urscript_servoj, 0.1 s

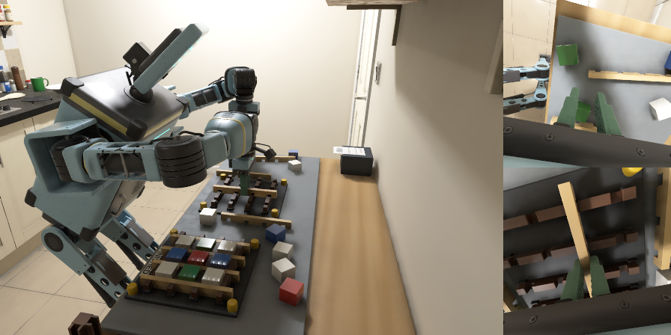R joints 131 18 -93 102 -82 88 -96, 459 -23 913, 0 0 -100, 1 -100 0, 11. L joints 129 67 -73 128 108 -108 -26, 380 300 992, -1 1 -100, 100 0 -1, 24. Torso joints 342. Base. Camera 691 -970 1406, -20 90 -39, 98 22 0
servoj([2.2846, 0.3156, -1.6184, 1.7870, -1.4225, 1.5358, -1.6837]) # right
rq_move(229) # right
servoj([2.2462, 1.1688, -1.2686, 2.2320, 1.8834, -1.8785, -0.4480]) # left
rq_move(199) # left
set_torso([0.342])
set_base([0.000, 0.000, 0.0000])

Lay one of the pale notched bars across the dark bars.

servoj([2.2775, 0.3157, -1.6233, 1.7888, -1.4313, 1.5300, -1.6821]) # right
rq_move(254) # right
set_base([0.000, 0.000, 0.0002])
